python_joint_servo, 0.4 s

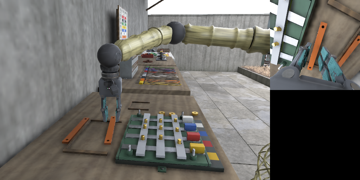R joints 97 22 74 72 99 81 -34, 902 -68 75, -1 -4 -100, 99 -14 0, 34. Torso joints 647. Base. Camera 907 664 373, -13 -96 -26, -99 13 1
arm.servo_j([1.686, 0.389, 1.290, 1.262, 1.727, 1.416, -0.588])
arm.gripper.move(0.034)
torso.move(0.647)
base.move(0.000, 0.000, 0.000)

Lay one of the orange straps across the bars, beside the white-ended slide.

arm.servo_j([1.666, 0.382, 1.278, 1.245, 1.709, 1.390, -0.596])
